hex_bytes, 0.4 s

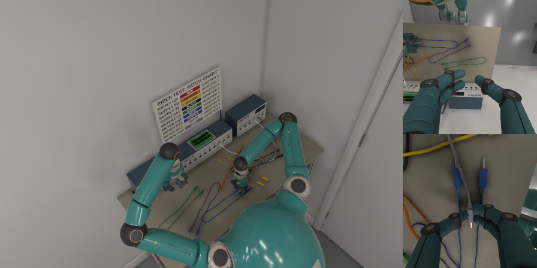R 92 1428 888, -2 100 -2, 68 0 -74, 6, tips 0 -11 143, 12 12 145, -12 12 145. L -188 1084 709, -4 100 4, -79 -1 -62, 16, tips 0 18 146, 12 -16 146, -12 -16 146. Base. Camera 2305, -6 74 68, 100 8 0

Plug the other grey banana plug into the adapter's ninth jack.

8CB6F94D0816802A29FFF800800800800800800800800800800800800800800800DED800800800800800800800800800800800800
